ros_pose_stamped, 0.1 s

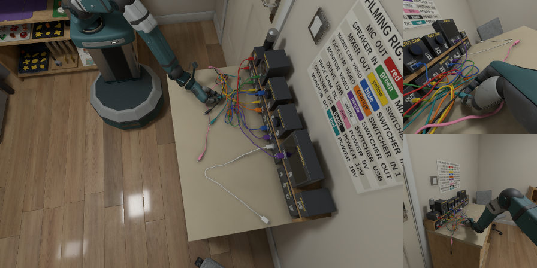R 527 571 24, 4 92 -40, 100 -5 0, 0, tips 13 37 124, 16 57 126, 7 45 63. Base. Camera 1091 352 996, -37 10 -92, 17 98 4
pose: {position: {x: 0.5265, y: 0.5710, z: 0.0242}, orientation: {x: -0.605, y: -0.578, z: -0.396, w: 0.378}}
gripper: {position: 0.0000}
thumb: {thumb_x: 0.0127, thumb_y: 0.0368, thumb_z: 0.1245}
index: {index_x: 0.0160, index_y: 0.0574, index_z: 0.1255}
middle: {middle_x: 0.0067, middle_y: 0.0452, middle_z: 0.0628}
base: {forward: 0.0000, left: 0.0000, turn_left: 0.000}

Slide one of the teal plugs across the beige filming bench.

pose: {position: {x: 0.5293, y: 0.5811, z: 0.0256}, orientation: {x: -0.597, y: -0.571, z: -0.408, w: 0.389}}
thumb: {thumb_x: 0.0166, thumb_y: 0.0491, thumb_z: 0.1208}
index: {index_x: 0.0178, index_y: 0.0457, index_z: 0.1215}
middle: {middle_x: 0.0067, middle_y: 0.0453, middle_z: 0.0627}
